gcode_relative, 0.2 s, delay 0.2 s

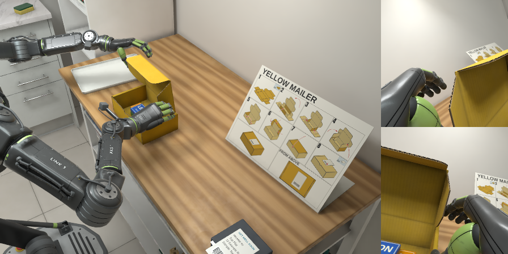R 532 -125 970, 59 42 -69, 80 -18 57, 64, tips 15 11 122, 21 90 125, 4 91 125, -13 91 121, -27 92 108. L 608 136 1039, 34 -66 -67, -65 35 -67, 73, tips 13 -3 124, 21 -90 125, 4 -90 125, -13 -90 122, -27 -92 108. Base. Camera 78 -1022 1761, 42 64 -65, 83 -55 0

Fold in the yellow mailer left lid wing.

T1 G91 G1 X0.7 Y2.8 Z-0.4 A-0.2 B-0.2 C4.7 S81.6
T1 M100 (thumb) -0.1 -0.4 0.9
T2 G91 G1 X-2.9 Y-14.7 Z-1.8 A-1.3 B3.4 C-6.8 S72.5
